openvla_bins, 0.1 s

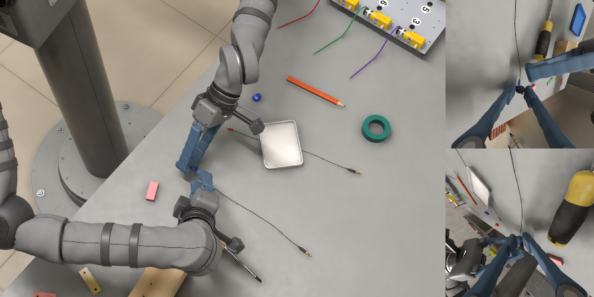R -45 70 1398, 2 -43 90, -45 80 39, 13. L -73 30 1425, -42 78 46, -48 25 -84, 20. Camera 1341, 0 -43 -90

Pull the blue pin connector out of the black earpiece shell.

128 128 128 128 128 128 27 128 127 128 128 128 128 38
